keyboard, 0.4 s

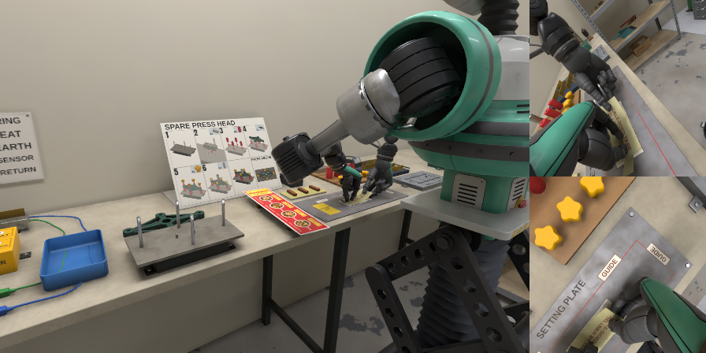R 385 399 1079, -63 65 -42, 53 76 37, 0, tips 15 39 124, 24 52 125, 5 51 125, -10 43 56, -22 42 51. L 314 403 1032, 3 100 3, -83 4 -56, 0, tips 15 -35 124, 16 -57 125, 6 -44 74, -10 -40 66, -22 -39 59. Base. Camera 424, 1 31 95, 100 -3 0

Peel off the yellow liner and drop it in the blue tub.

R> z8 thumb 0 -6 0 index 0 8 0 middle 0 8 0 ring 0 -1 1 L> x1
